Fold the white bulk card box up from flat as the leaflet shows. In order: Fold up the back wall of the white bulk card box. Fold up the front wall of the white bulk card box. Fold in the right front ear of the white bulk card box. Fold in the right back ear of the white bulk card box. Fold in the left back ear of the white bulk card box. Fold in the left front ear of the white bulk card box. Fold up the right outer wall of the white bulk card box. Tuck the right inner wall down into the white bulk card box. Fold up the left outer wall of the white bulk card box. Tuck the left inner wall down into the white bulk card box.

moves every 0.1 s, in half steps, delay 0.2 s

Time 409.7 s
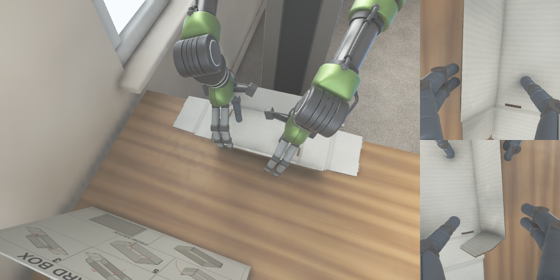C558 R502654353515592463466470411092t500445645i512554647m488554647e498573440 L530665341466593490536523590093t500556646i512446647m488446647e585570394

Lt500505499
hold
hold
hold
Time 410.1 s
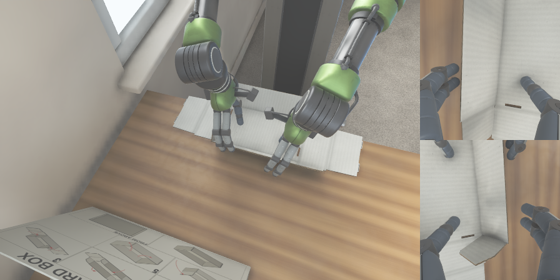C558 R503655353515592464466471411092t500445645i512554647m488554647e498573438 L530665341466593490536523590092t500556645i512446647m488446647e585570394

R500500498
hold
R500500498
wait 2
R507524514502502499500 Lt500505501
R513546532505502497500
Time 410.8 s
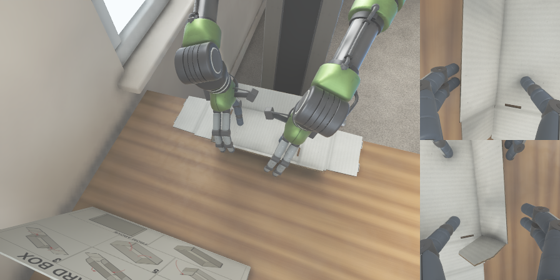C558 R502655352515592464466471411092t500445645i512554647m488554647e498572438 L530665341466593490536523590092t500556645i512446647m488446647e585570394

R522550554
R526540564
R520524554502500499500
R514518536
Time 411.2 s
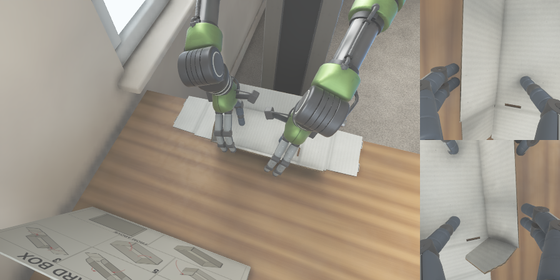C558 R504660356516593466465473410093t500445645i512554647m488555647e498573439 L530665341466593490536523590092t500555646i512446647m488446647e585570394

R505522515i500497500
R503530505 L505516505
R501528502m500498500 L505500505
Ri500498500 L509486504t500500499i500503500m500503500
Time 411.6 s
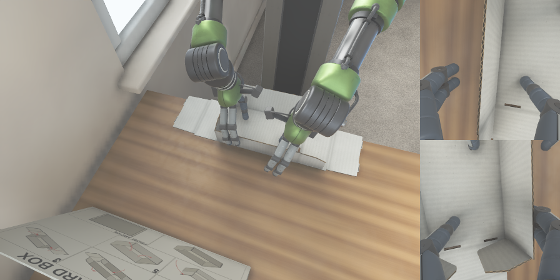C558 R507664362517593466465474410094t500445645i512556647m488556647e499574444 L530665341466593490536523590092t500555646i512446647m488446647e585570394

Rm500498500 L534486496500500502500t500498500
Rt500499501m500498500 L562488481508500502500t500488500i500509500m500509500
L585496470515498499500t500477499i500516500m500516500
L594502466516498500500t500499500i500502500m500502500
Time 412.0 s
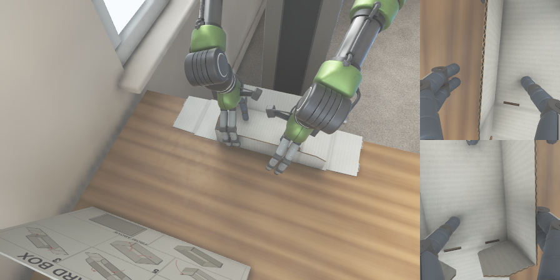C558 R507665362518593469465477409092t500445645i512554646m488555646e498573441 L533664341465593489536524590089t500555646i512448647m488448647e588571396

L587506469514500501500t500498500i500503500m500503500
Rt500498501 L578508475510500502500t500496499i500504499m500504499
L571508477505500503500t500497500i500503500m500503500
Rt500497502i500500501 L565510486505500503500t500496500i500505500m500505500
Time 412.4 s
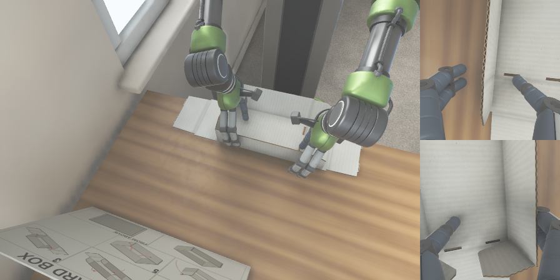C558 R507665362518594470465477409092t500446645i512554646m488554646e498573441 L545664337465594496536517592073t500546646i512456647m488456647e590570392

L555508511506500501500t500499500i500501500m500501500
L542504541509500498500t500490498i500507499m500507499
R501518502 L530502564509500496500t500497500i500503500m500503500
Rt500497500i500499500 L519502576509500496500t500492499i500507500m500507500
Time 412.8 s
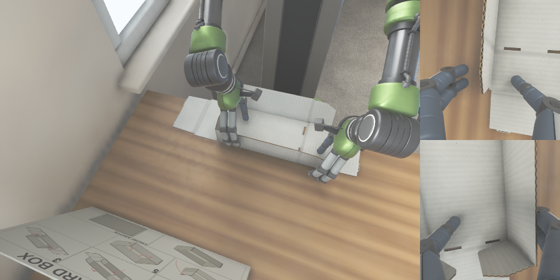C558 R507665362518594470465478409092t500445646i512555647m488554646e498573441 L556666335463593500536514592063t500540646i512460647m488460647e594570391

Ri500501500m500498501 L501502576t500502501i500501501m500501501
Rt500502500i500498500m500496501 L479502571
Rt500506500i500495500m500493500 L450502558i500501500
Rt500505500i500496500m500494500 L426502544m500499500
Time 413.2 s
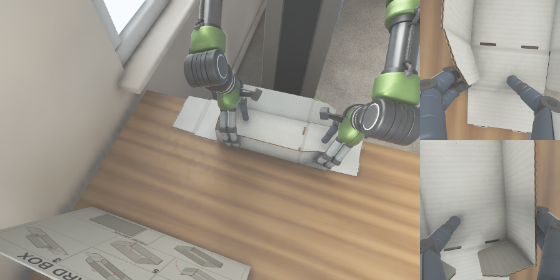C558 R507665362518594470465478409092t500445646i512554647m488554646e498573441 L559666344465594504536510593052t500534645i512463647m488466647e596572399

Ri500496500m500495500 L414502533i500502500
Rt500504500i500496500m500496500 L416502526
Ri500497500 L433502515
Rt500503501i500498500 L454502502i500499500
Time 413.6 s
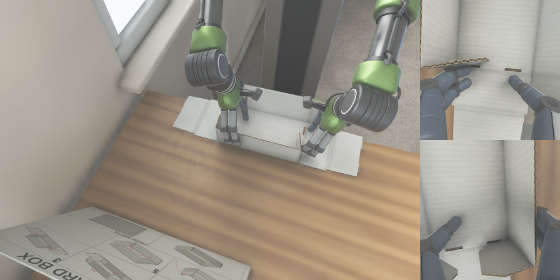C558 R507666363518594470465478409086t500448645i512551647m488549647e498573441 L550666353465594504536509593055t500537646i512465647m488464647e595573403

Ri500499500m500498500
Rt500502501 L497498495i500497500
L535492498
Ri500499500m500498500 L570486500
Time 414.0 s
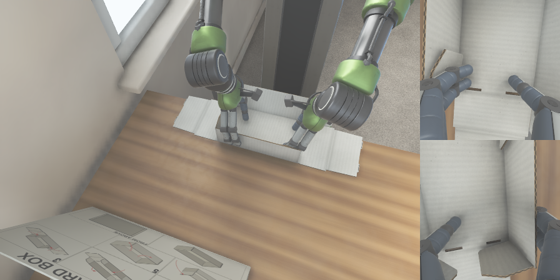C558 R507666362518594470465478409086t500447644i512551647m488549646e498573441 L542667354465594504535509593055t500537646i512466647m488464647e592573402

L589488496502496499500i500497500
L588492492504492499500
L580498484504488499500i500499500
Rm500499500 L578500483506486499500
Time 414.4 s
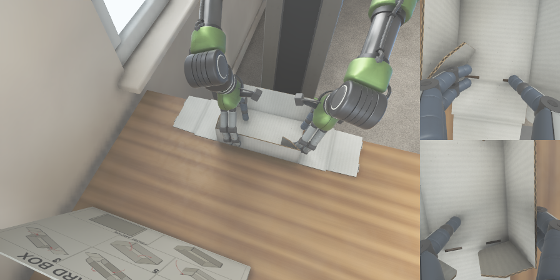C558 R507666362518594470465478409086t500447644i512551647m488549646e498573441 L549665354465594504535509593056t500537646i512464647m488464647e596574405

L589502490507480497500i500501500
L601504507509476498500
L593504540511472498500
L569504574511470498500
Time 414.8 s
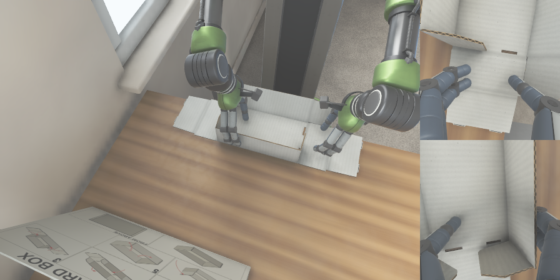C558 R507666363518594470465478409086t500447644i512551647m488549646e498573441 L562665351465593505528506596056t500537646i512463647m488464647e599574406

L520504583511470496500
Rt500501501 L477502571511472496500
L454502520509480498500
L451500472
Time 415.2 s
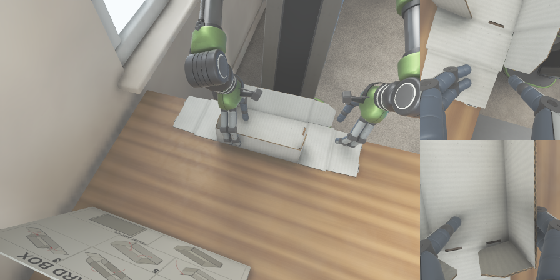C558 R507666363518594470465478409086t500447644i512551647m488549646e498573441 L574665359465593504513500599056t500537646i512464647m488464647e603575416

L453500438
L453500429
L446500442
L437498461498502500500t500503500i500497500m500497500
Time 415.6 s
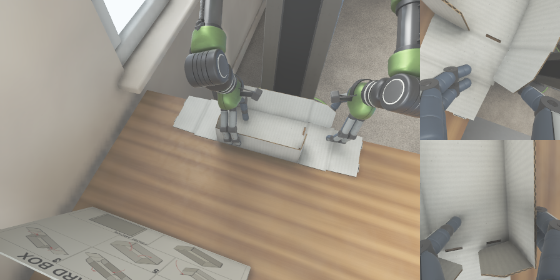C558 R507666363518594470465478409086t500447644i512551647m488549646e498573441 L566666358465594505504497600056t500537646i512464647m488464647e601575411

L422498490494512501500
L408498516489524502500t500504500i500496500m500496500
L405502538487532503500t500506499i500495500m500495500
L414504552487538503500t500506499
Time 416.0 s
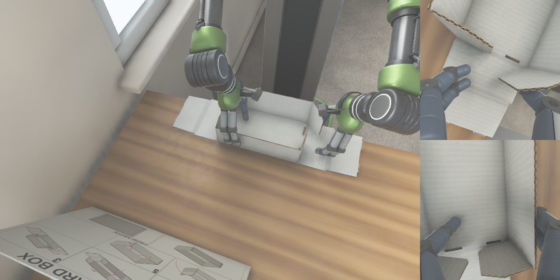C558 R507666363518594470465478409086t500447644i512551647m488549646e498573441 L556666352466594505508498600060t500540646i512462647m488462647e597574404

L433504550487538503500t500510499i500493500m500493500
L454500541487538503500i500493500
L476498523489528502500t500508500i500493500
L494496507
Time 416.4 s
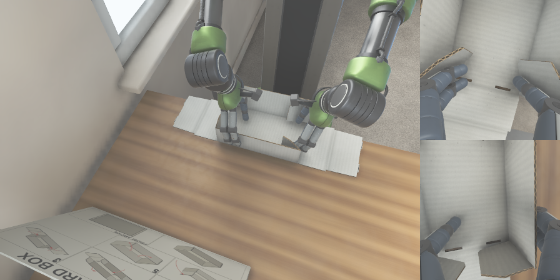C558 R507666363518594470465478409086t500447644i512551647m488549646e498573441 L543666359465594505527505596072t500546645i512457647m488456647e595574407

L527494480496506501500i500496499
L559488456495502503500i500498499
L593484444491500504500
L609484445488500506500t500496500i500501500m500502499
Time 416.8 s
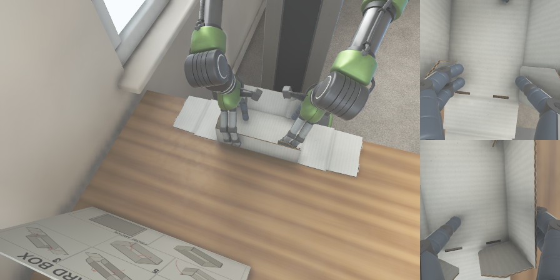C558 R507666363518594470465478409086t500447644i512551647m488549646e498573441 L542665359465594504536509593079t500549645i512452647m488454647e595574407

L587488463t500488500i500506500m500506499
L554494482494500501500t500482499i500511500m500510499
Lt500499500i500501500m500498500
hold
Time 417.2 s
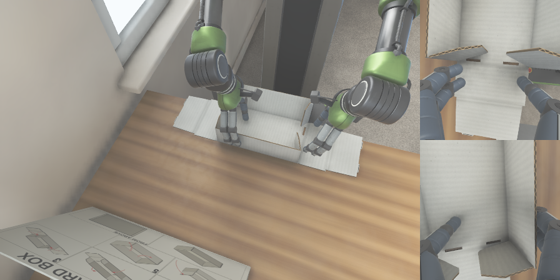C558 R507666363518594470465478409086t500447644i512551647m488549646e498573441 L557663351462593500536514592077t500548645i512453646m488456646e599574409

hold
hold
hold
hold
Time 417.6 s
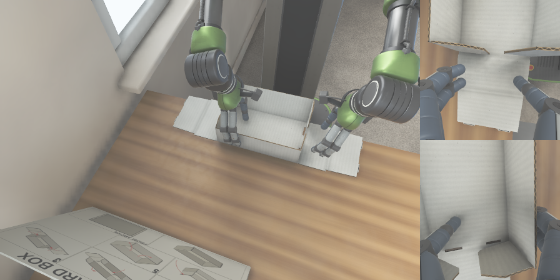C558 R507666363518594470465478409086t500447644i512551647m488549646e498573441 L559663350463593499536516592073t500546645i512455646m488455646e599575410

L501490502495500503500t500502500i500498500m500498500
L505482505488500506500t500504500i500497500m500497500
L506474508484500509500t500508500i500493500m500492500
L508470508481500510500t500503500i500497500m500497500
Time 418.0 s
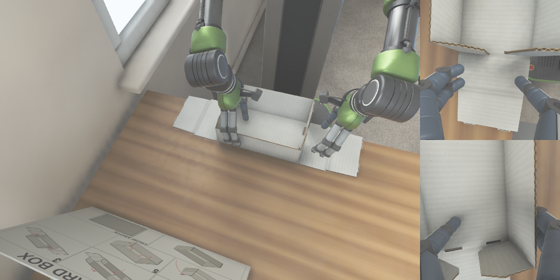C558 R507666362518594470465478409086t500447644i512551647m488549646e498573441 L560662350462592497536518592078t500548645i512453646m488453646e600575412

L508468508481502510500t500508500i500491500m500491500
L508468510481502510500t500503500i500497500m500497500
L507470512481502510500t500509500i500490500m500491500
L508474520483500510500t500503500i500497500m500497500
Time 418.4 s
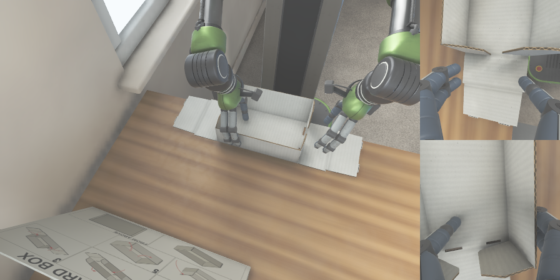C558 R507666363518594470465478409086t500447644i512551647m488549646e498573441 L561658351458590489535527590090t500554645i512447646m488447647e602575418

L505478530486500509500t500510500i500490500m500490500
L505482542490500506500t500503500i500497500m500497500
L502486552493500504500t500510500i500490500m500490500
L501490558493500503500t500503500i500497500m500496500
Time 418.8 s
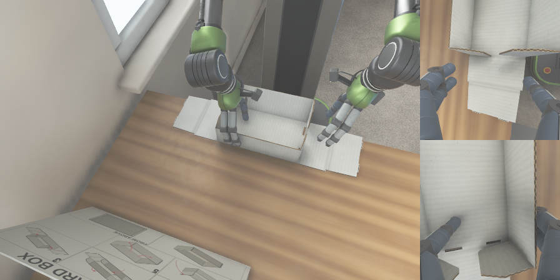C558 R507666363518594470465478409086t500447644i512551647m488549646e498573441 L562654354453586481534537587106t500562645i512439647m488439647e605575427

L495494558493500503500t500509500i500491500m500491500
L485496556493500503500t500504500i500497500m500497500
L469500546t500509499i500491499m500492499
L451504536500500500500t500504500i500497500m500497500
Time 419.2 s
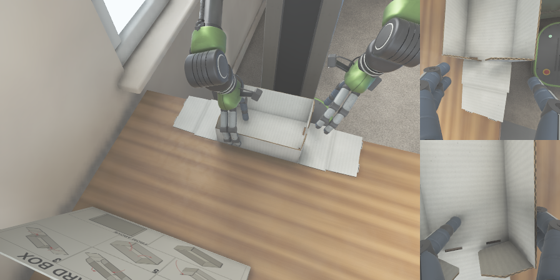C558 R507666363518594470465478409086t500447644i512551647m488549646e498573441 L562652363452585478533541585121t500570645i512431647m488431647e609574437

L435508524t500508497i500491497m500491497
L423510513504500499500t500502499i500498499m500497499
L419510504t500508495i500491495m500491495
L419510496506502499500
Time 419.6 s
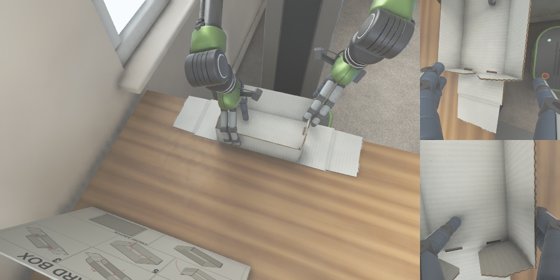C558 R507666363518594470465477409086t500447644i512551647m488549646e498573441 L554653368452585477533541585126t500577644i512424645m488424645e612573440

L427508479513502497500t500506497
L434506464520500494500
L442502448525500491500
L450500439527500490500
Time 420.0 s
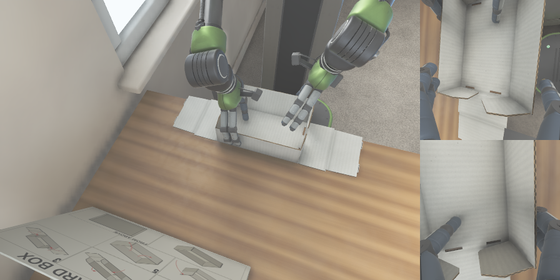C558 R507666363518594470465477409086t500447644i512551647m488549646e498573441 L541654366453587483534536587126t500584640i512417641m488417641e608575428

L463508446532500487500
L478516462538500486500t500498501
L488524479540500485500
L496524491538500486500t500497501i500504502m500504502
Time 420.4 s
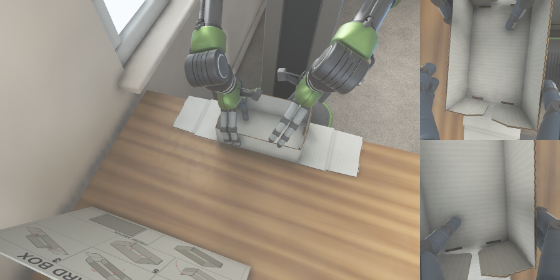C558 R507666363518594470465478409086t500447644i512550647m488549646e498573441 L534656359459591497536519592126t500586639i512417641m488417641e597575412

L502518500t500494503m500503502
L504510507512500494500t500493504i500505502m500504502
L506504508502500499500m500503501
R500510500 L505502505498500500500t500494503i500502501
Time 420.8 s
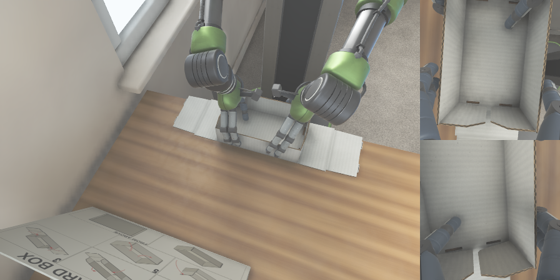C558 R507666363518594470465478409086t500447644i512550647m488549646e498573441 L534659358464593512536502593126t500584640i512419643m488419643e591572402

R499490498t500503501i500498500m500497500 L503504503m500503501
R499464496t500498501i500504500m500505500 L504506501496500501500t500495502i500502501m500504502
R497426493t500503501i500499500m500498500 L502506500t500495502m500505502
R494392499493500503500t500499501i500502500m500504501 L503508503t500494503i500503502m500505503
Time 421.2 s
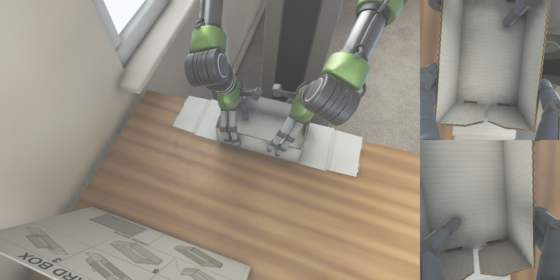C558 R507665362518593469465477409084t500448645i512550647m488548646e498573442 L535659359465593512536501593126t500581642i512422644m488420643e591572402

R475388513484500507500t500497500i500503500m500505500 Lt500493503i500503502m500506503
R451400528475498511500t500496500 L501506504498500501500i500503502
R430424545474496515500 L503502507t500491504i500505502m500508504
R422448560480494516500 L504498511t500491504i500506502m500509504
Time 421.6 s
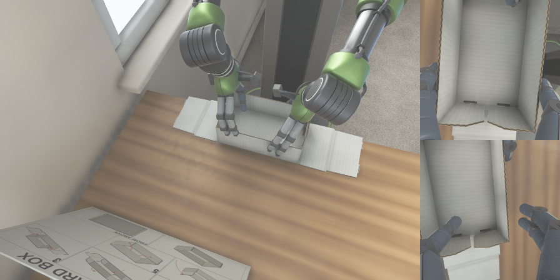C558 R503649363515591462466469411091t500446645i512553647m488553647e499575452 L535659359464593511536503593126t500579643i512424645m488421643e591573402

R420470572488494516500 L507498516t500488505i500510503m500513505
R422486578492494517500 L508500520t500485506i500513505m500517507
R431500585494494517500 L509500523t500484507m500517507
R442512589494494519500 L509500523500498502500
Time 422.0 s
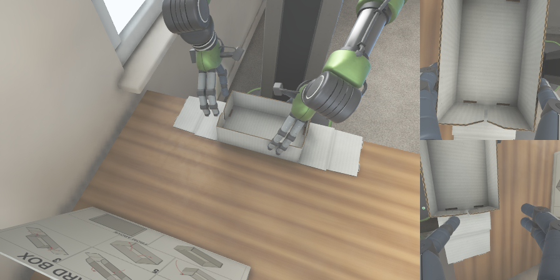C558 R492642371510589455471459414093t500445645i512554647m488554646e501575463 L535659360464593511536503593126t500578643i512425645m488422644e592573403

R466530593487494522500 L508504520t500482506i500513504m500517506
R490546594480492526500 L506510518
R514562590475492529500 L505510513
R526572582473490529500
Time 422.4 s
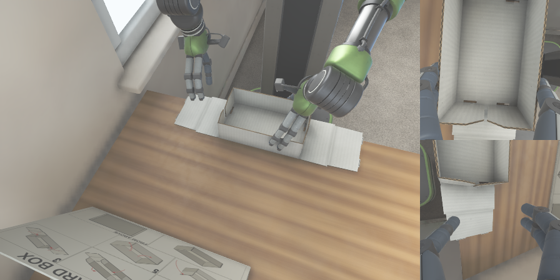C558 R484645384503587450478452415093t500445645i512554647m488555646e505574476 L536659362464593511535503593126t500578644i512425646m488422644e594574407

R526574564472492522500
R520574546472492514500 Lt500485506i500515506
R511568523472494508500
R507560506474492504500
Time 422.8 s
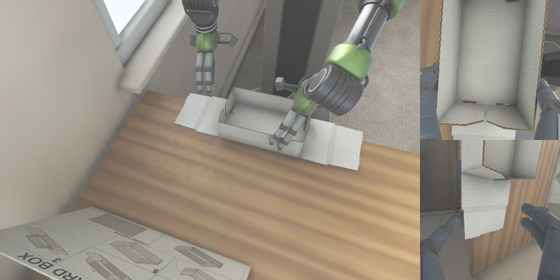C558 R487656396494579438490438422093t500445645i512554647m488555646e509569493 L536659363464593511535503593126t500576644i512425645m488421644e594574407

R503546488477486501500
R502530476482478500500
R500516463485472501500
R502506457487472501500
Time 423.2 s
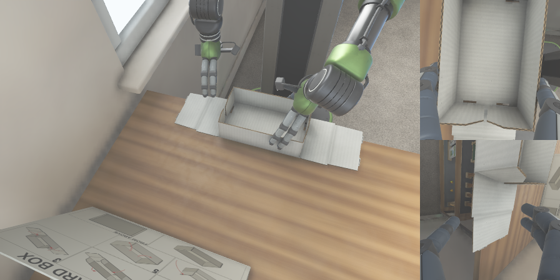C558 R488665397496569428495428431093t500445645i512554647m488555646e510568495 L536659363464593511535503593126t500578644i512424646m488422644e594574407

R501500467492478500500 L503508507498500500500
Lt500485505i500517505m500519507
hold
hold
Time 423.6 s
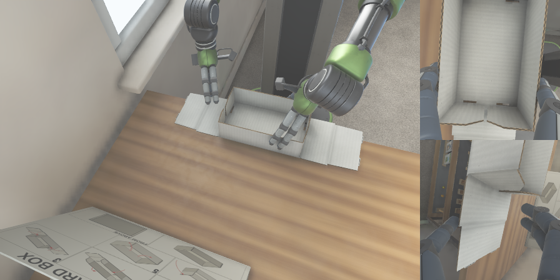C558 R488666390507564424505423436093t500445645i512554647m488555646e511570490 L536659363464593511535503593126t500578644i512424646m488422644e594574407

L504508507
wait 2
R502500500
R504494501498492500500
R506480499494478501500
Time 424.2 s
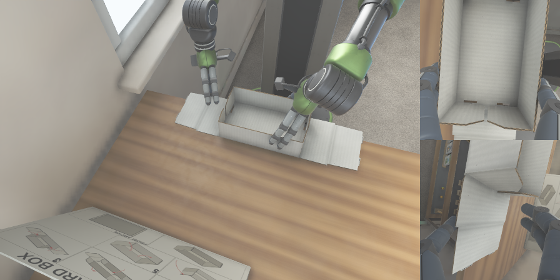C558 R488666390507564424506423436093t500445645i512554647m488555646e511570489 L536659363464593510535503593126t500578643i512426646m488423645e594574407

R508468500490464500500
R511462498488454499500
R509460498486450497500
R507460496485450494500t500503501
